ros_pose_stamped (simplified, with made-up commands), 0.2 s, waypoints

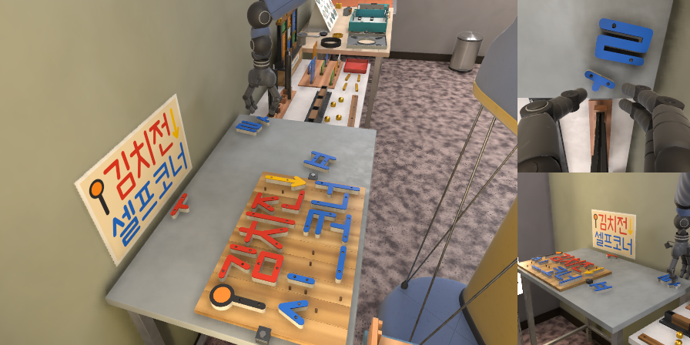R 709 -610 56, 2 -1 -100, 94 -35 3, 56, tips 0 -40 176, 15 38 178, -15 38 178. Base. Camera 685 655 724, 4 -78 -62, -100 0 -5
pose: {position: {x: 0.7091, y: -0.6102, z: 0.0565}, orientation: {x: 0.821, y: 0.571, z: 0.008, w: 0.010}}
gripper: {position: 0.0560}
thumb: {thumb_x: 0.0000, thumb_y: -0.0401, thumb_z: 0.1763}
index: {index_x: 0.0152, index_y: 0.0384, index_z: 0.1779}
middle: {middle_x: -0.0152, middle_y: 0.0384, middle_z: 0.1777}
base: {forward: 0.0000, left: 0.0000, turn_left: 0.000}

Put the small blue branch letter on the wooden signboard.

pose: {position: {x: 0.7081, y: -0.6122, z: 0.0446}, orientation: {x: 0.818, y: 0.575, z: 0.008, w: 0.009}}
gripper: {position: 0.0562}
thumb: {thumb_x: 0.0000, thumb_y: -0.0402, thumb_z: 0.1763}
index: {index_x: 0.0152, index_y: 0.0382, index_z: 0.1778}
middle: {middle_x: -0.0152, middle_y: 0.0377, middle_z: 0.1776}
